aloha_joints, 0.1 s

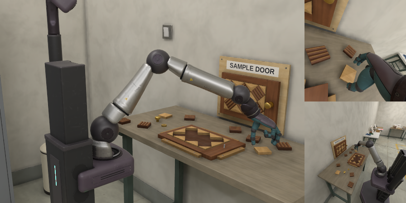R joints 19 41 -32 75 38 34 -26, 582 -395 847, 1 -1 -100, 80 -60 1, 68, tips 15 5 124, 24 88 125, 6 88 125, -10 40 66, -21 39 60. Torso joints 494. Base. Camera -620 -1150 1377, 61 75 -26, 78 -63 0
[0.339, 0.718, -0.556, 1.305, 0.668, 0.598, -0.457, 0.71, 0.015, 0.005, 0.124, 0.024, 0.088, 0.125, 0.006, 0.088, 0.125, -0.010, 0.040, 0.066, -0.021, 0.039, 0.060, 0.494, 0.000, 0.000, 0.000]

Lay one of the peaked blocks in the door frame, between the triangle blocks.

[0.342, 0.716, -0.550, 1.305, 0.669, 0.600, -0.467, 0.71, 0.015, 0.005, 0.124, 0.024, 0.088, 0.125, 0.006, 0.088, 0.125, -0.010, 0.040, 0.066, -0.021, 0.039, 0.059, 0.494, 0.000, 0.000, 0.000]
